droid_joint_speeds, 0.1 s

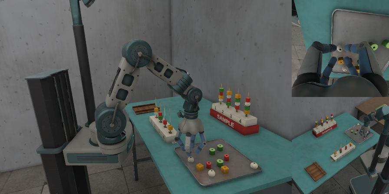R joints 62 -82 20 118 0 43 40, 459 -24 71, -1 0 -100, 95 -33 -1, 40, tips 0 -29 157, 30 0 157, 0 30 157, -30 0 157. Torso joints 573. Base. Camera 354 -828 574, -10 95 -29, 99 9 -6

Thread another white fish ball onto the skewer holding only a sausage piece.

[-0.01, 0.02, 0.06, 0.01, 0.00, -0.08, -0.01, 0.75, 0.000, 0.000, 0.000, 0.000, 0.000, 0.000, 0.000, 0.000, 0.000, 0.000, 0.000, 0.000, 0.000, 0.000, 0.000, 0.00]
